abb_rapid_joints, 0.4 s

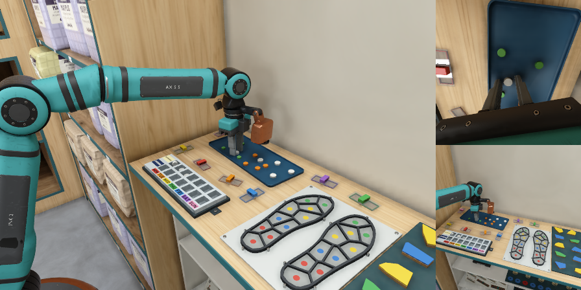R joints 5 15 85 0 80 64, 807 -67 20, 0 0 -100, 93 36 0, 27. Camera 327 -867 523, 41 79 -46, 87 -49 -7
MoveAbsJ [5.2,15.0,84.9,0.1,79.9,63.6], vmax, fine, tool0;
g_MoveTo 26.7;

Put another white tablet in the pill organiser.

MoveAbsJ [5.2,14.7,84.4,0.2,80.7,63.5], vmax, fine, tool0;
g_MoveTo 0.0;
